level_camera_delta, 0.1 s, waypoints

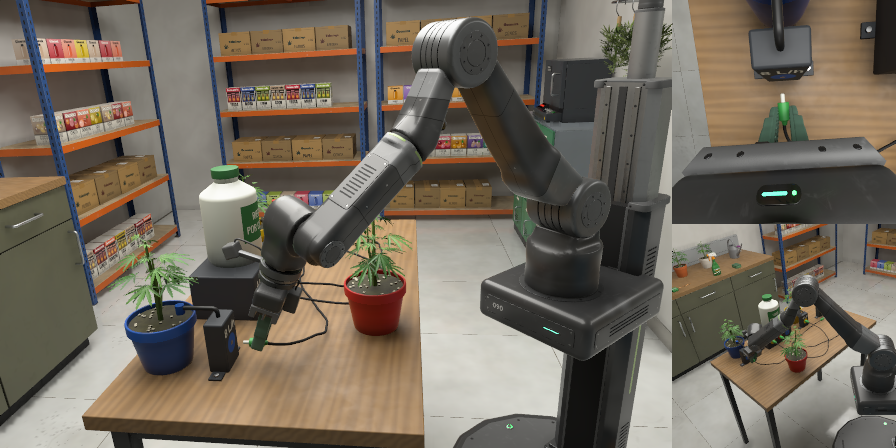R -157 459 755, -34 94 4, 11 0 99, 14. Base. Camera 513, -2 32 95, 100 5 0

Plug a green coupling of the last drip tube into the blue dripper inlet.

R492502502500501500486 B500500500
